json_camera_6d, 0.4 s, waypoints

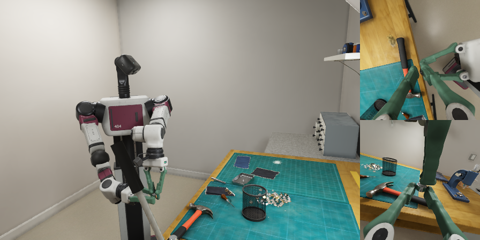R -99 293 942, 91 6 -41, -41 20 -89, 20. L -91 259 924, 2 100 -3, -90 3 43, 7. Camera 600, -4 -98 -21
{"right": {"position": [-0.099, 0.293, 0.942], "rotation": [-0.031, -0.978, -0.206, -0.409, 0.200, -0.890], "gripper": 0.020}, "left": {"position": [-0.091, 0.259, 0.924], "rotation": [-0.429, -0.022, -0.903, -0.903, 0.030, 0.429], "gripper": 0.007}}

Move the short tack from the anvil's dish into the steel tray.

{"right": {"position": [-0.099, 0.292, 0.942], "rotation": [-0.031, -0.978, -0.206, -0.409, 0.201, -0.890], "gripper": 0.000}, "left": {"position": [-0.091, 0.271, 0.926], "rotation": [-0.430, -0.023, -0.903, -0.903, 0.030, 0.429], "gripper": 0.010}}
